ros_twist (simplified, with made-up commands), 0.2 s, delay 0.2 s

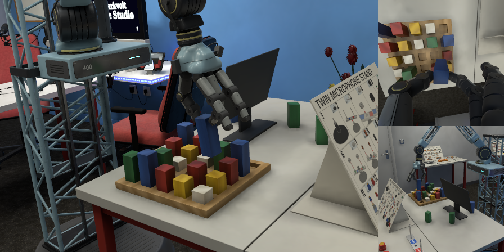R 728 -114 998, 10 7 -99, 99 -8 10, 29, tips 0 -27 175, 30 100 174, 0 25 178, -30 101 174. Camera 1394 -863 1302, -66 68 -31, 73 67 -7

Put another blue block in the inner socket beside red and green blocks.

twist: {linear: {x: -0.021, y: 0.012, z: -0.116}, angular: {x: 0.03, y: -0.03, z: 0.17}}
gripper: {position: 0.015}
thumb: {thumb_x: 0.000, thumb_y: 0.000, thumb_z: 0.000}
index: {index_x: 0.000, index_y: -0.007, index_z: 0.001}
middle: {middle_x: 0.000, middle_y: 0.000, middle_z: 0.000}
ring: {ring_x: 0.000, ring_y: -0.009, ring_z: 0.005}
